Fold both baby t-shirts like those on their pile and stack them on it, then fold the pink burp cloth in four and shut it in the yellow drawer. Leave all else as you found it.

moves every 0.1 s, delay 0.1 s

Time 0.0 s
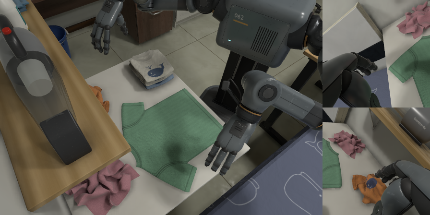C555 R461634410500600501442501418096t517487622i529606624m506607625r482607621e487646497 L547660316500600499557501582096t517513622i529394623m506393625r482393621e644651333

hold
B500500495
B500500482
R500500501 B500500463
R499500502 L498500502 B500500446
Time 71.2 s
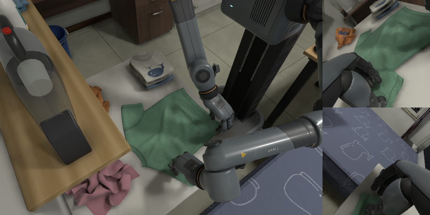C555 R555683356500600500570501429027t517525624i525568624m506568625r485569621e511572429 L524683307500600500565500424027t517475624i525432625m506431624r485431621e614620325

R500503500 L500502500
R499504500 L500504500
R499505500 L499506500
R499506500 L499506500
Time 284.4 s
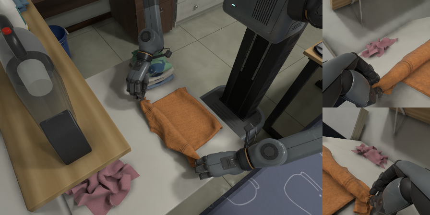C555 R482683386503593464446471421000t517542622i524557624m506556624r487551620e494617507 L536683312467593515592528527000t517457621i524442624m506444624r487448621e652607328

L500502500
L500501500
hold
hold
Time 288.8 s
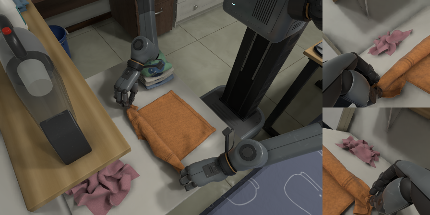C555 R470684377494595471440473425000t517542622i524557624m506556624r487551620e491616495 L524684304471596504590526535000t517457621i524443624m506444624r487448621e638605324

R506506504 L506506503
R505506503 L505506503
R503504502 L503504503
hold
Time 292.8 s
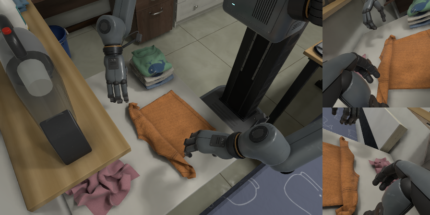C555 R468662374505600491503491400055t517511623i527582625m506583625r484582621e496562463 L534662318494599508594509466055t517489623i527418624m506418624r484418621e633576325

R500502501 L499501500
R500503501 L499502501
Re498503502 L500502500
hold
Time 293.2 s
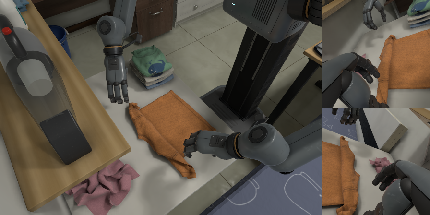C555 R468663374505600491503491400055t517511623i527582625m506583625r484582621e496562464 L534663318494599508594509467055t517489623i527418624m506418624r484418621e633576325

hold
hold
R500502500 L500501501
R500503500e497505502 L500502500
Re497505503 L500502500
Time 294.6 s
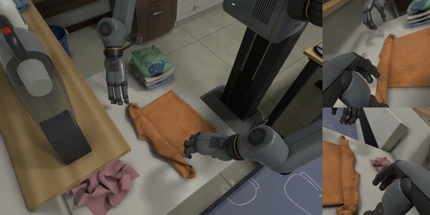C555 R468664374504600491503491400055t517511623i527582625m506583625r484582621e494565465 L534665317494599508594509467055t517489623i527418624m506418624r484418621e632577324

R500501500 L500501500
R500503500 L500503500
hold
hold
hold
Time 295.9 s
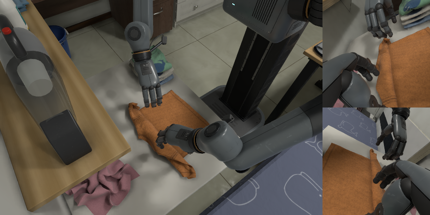C555 R497667375502600496526496404067t517505623i527588625m506588625r484589621e495562465 L513669325498600504585504447066t516495624i527412625m506412624r484411621e611581324

R543509501502489501500t500494500i500505500m500506500r500506500 L468509513498508500500t500506500i500495500m500494500r500495500
R541510501501490501500t500498500i500502500m500502500r500502500 L471510512498508500500t500503500i500498500m500498500r500498500
R536511500501491501500t500495500i500505500m500505500r500505500 L475511512498507500500t500505500i500495500m500495500r500495500
R531512499501492501500t500498500i500502500m500502500r500502500 L478511511498506500500t500502500i500497500m500498500r500497500
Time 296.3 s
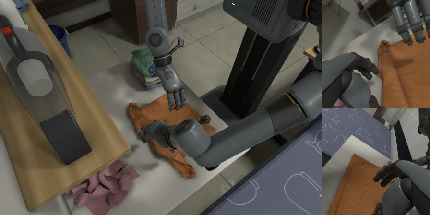C555 R515671375501600499541499409076t516501623i528593625m506593625r483593621e496563462 L500673331500600502578501437077t516500624i528407625m506407624r483407621e595586327

R524512498500492501500t500497500i500503500m500503500r500503500 L482512509499504500500t501503500i500497500m500497500r500497500
R519512498500493501500r500502500 L486513507499503500500
R513512498500495500500 L491513506
R508513497500496500500 L495513506
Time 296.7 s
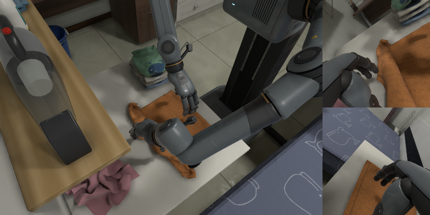C555 R525677374499600500551500414083t516497623i528596625m506597625r483597621e496567457 L493678334500600500574500432084t517504624i528403625m506403624r483403621e586592332

R505515497500496500500 L496513505
R504516498500496500500 L496513503
R503517498500497500500 L498514503
R503516498500498500500 L499514502
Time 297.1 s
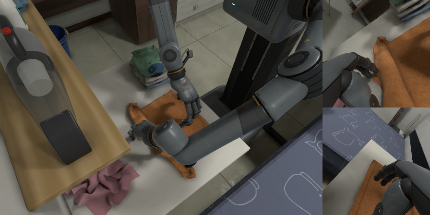C555 R527683373499600500556501417083t516497623i528596625m506597625r483597621e496572453 L491684336500600500574500432084t517504624i528403625m506403624r483403621e583597334

R502515499500499500500 L499513502
R501513500500499500500 L499511501
R500507500 L500507501t500499500
Lt499498500
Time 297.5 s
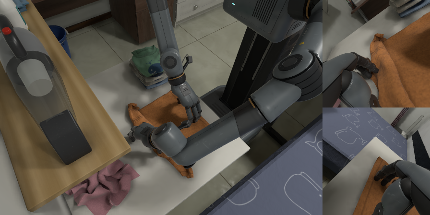C555 R528689373499600500557500418083t516497623i528596625m506596624r483597621e495578451 L490687337500600500574500433085t517505623i528403625m506403624r483403621e582601335

hold
R499503500
Rt501500500 Lt499497501
R499504500
R499505500m500501501 Lt499496501m500499501
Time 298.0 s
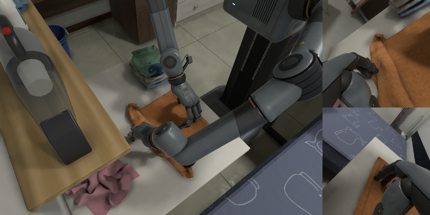C555 R528689373499600499557500418084t517497623i528596625m506596624r483597621e495579452 L490688337500600500574500433085t517505623i528403625m506403624r483403621e582601335

R499506500
R499506500501500500500i500501500m500502501
Lt500496501
Rt500501501 Lm500499500
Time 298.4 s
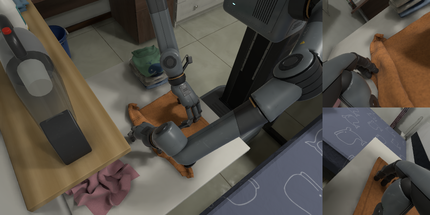C555 R528689373499600498557499418084t517496623i528597625m506596624r483597621e495580452 L490687337500600499574500433085t517505623i528403625m506403625r483403621e582601335

Rm500503501
Lt500495501
R499506501 L500507499m500499500
R501506503m500503501 L499507499
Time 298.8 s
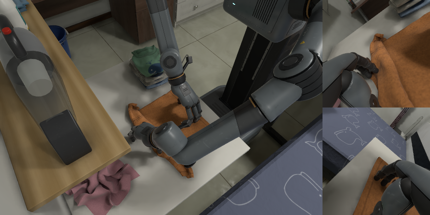C555 R528689373499600498557499418084t517496624i528597625m506596625r483597621e495580452 L490687337500600499574500433085t517504624i528403625m506403625r483403621e582601335

R502506504 L498507498
R504506504i500499500m500501500r500498500 L498507498
R505506505t501504501i500497501m500497500r500494500 L497507497
R505506506t501508501i500495501m500495500 L497507496t499495500
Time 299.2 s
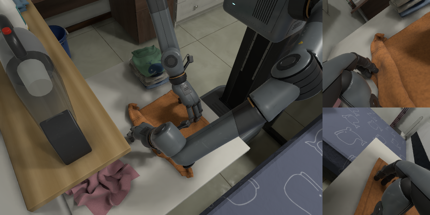C555 R529689373499600498557499418085t516497624i528597625m506598625r483597621e494580453 L490687337500600500574500433085t518504624i528403625m506402625r483403621e581601335

R505506506t501510501i500495501 L497507496
R506506506 L497506496
R506506507t502505500i500497500r500499500 L497506496t498496500
R506506507t502502500i500499500 L496506496m500501500
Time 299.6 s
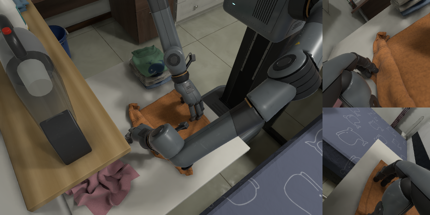C555 R531689375498600499557500418075t515503624i528593626m506594624r483591621e494580454 L488687335500600500574500432083t518502623i528403625m506402624r483403621e580603336

R506506507t502500500r500498500 L496506496t498498501
R505506506t502499500m500498500r500497500 L497506496t498499501
R505506506t502498500i500500499r500498500 L497506496t498500501m500501501
R505506506t502498500m500499500 L497506496t498500500
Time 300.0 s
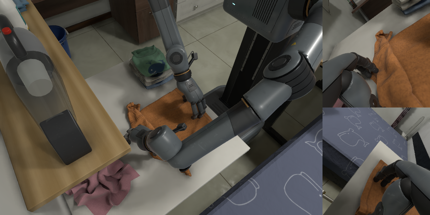C555 R533689377499600499557500418075t515502624i528593625m506593624r484589621e493581456 L487687334500600500574500432081t517501624i528403625m506403624r483403621e578604338

R504505505 L498506496t498500500
R503505504r500499500 L499506497t498500499
R502505503 L499506498
Rt502500500 Lt499501500
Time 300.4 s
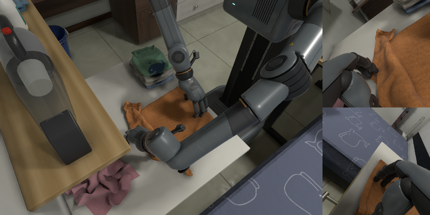C555 R535689379499600499557500418077t515500624i528593625m506593624r484588621e492581457 L486687333500600500574500432082t516502624i528403625m506403625r483403621e577605339

hold
hold
hold
Rm500499501
Lt500501500
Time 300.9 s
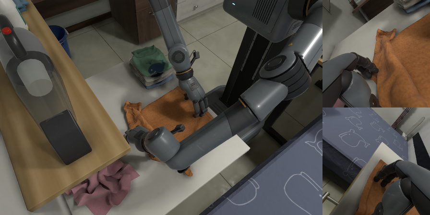C555 R535689379499600499557500418077t515500624i528593625m506593624r484588621e492581457 L485687333500600500574500432083t516503624i528403625m506404625r483403621e577606339

Lm500499500
L501506498
R501505502 L500506497
L499506496501500500500t500502499
R501505503 L499506496
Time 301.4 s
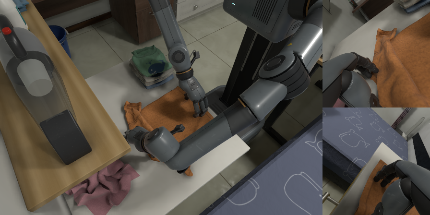C555 R535689379499600499557500418077t516500624i528593625m506593624r484588621e492582457 L485687333500600500574500433084t517503624i528403625m506403625r483403621e577606340

R501505503 L498506495501500501500
R501505503 L497506495501499501500
R501505503 L497505495501499501500
R501505503 L497505495t498499500
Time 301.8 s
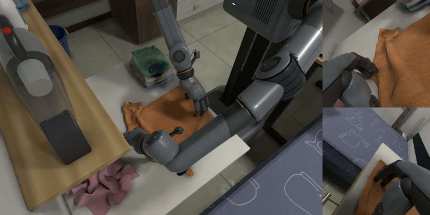C555 R536689380499600499557500418077t516500624i528593625m506593624r484588621e492582458 L484687332499600501575501433086t518505623i528403625m506402625r483403621e576608341

R501505503 L497505496501500501500t498498501
L497505497
R501505502 L498505497501500501500t498497501
Lt497496501
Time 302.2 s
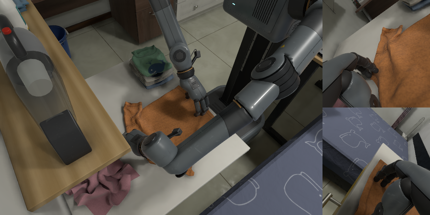C555 R536689380499600499557500418077t516500624i528593625m506593624r484588621e492582458 L482687330498600501575502434087t518506623i528403625m506403625r483403621e574611343

hold
Lt497495500
Lt498497500
Lt499495501i500503501m500501500r500505500
Lt500491502i500506501m500503500r501506500
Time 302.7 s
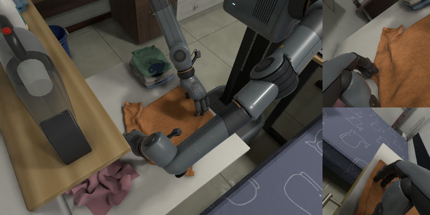C555 R536689380499600499557500418077t516499624i528593625m506593624r484588621e492582458 L482687330498600501575502434086t517505623i528403625m506402625r483403621e574611344

Lt500493501i500504500
Lt500494501m500501500
Lr500502500
Lm500501500
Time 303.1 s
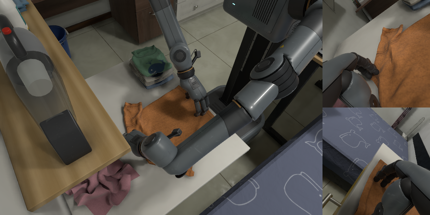C555 R536689380499600499557500418077t516499624i528593625m506592624r484588621e492582458 L482687330498600501575502434081t517504624i528408625m506405625r484409621e574611344

R500500502t501500500m500501500r500501500 L501502500t500496501i500499500m500501500r500500499
R500494502i500501500m500502500r500505500 L501497500t500497500i500498500m500500499r500497500
R498488501501501500500t501499500i500502500m500502500r499507500 L502491500502499501500t500498500i500497500m500499500r500495500
R497484500501502500500t500501500i500501500m500501500r500504500 L503486500i500499500m500501500r500497500
R497482501500502500500r500502500 L505483500500499501500t500498500i500501500r500502500
